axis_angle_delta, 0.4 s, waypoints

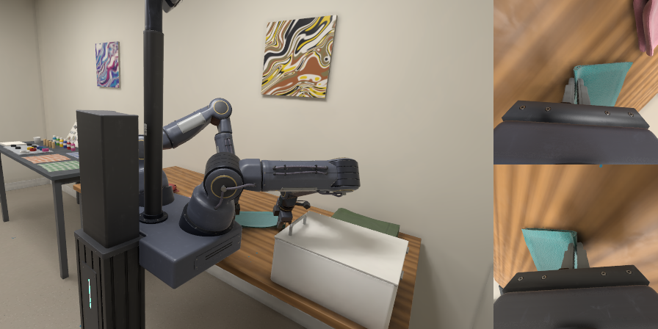R 513 -160 26, 32 31 -90, -65 -62 -44, 5. L 350 10 26, 32 30 -90, 65 62 44, 5. Base. Camera -491 -676 550, 79 57 -23, 60 -80 8

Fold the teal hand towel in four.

right position: -0.2 -0.2 0.3; rotation: 0.56 0.83 0.03 0.1; gripper: 2.2
left position: -0.2 -0.2 0.3; gripper: 2.2
base: 0.0 0.0 0.0
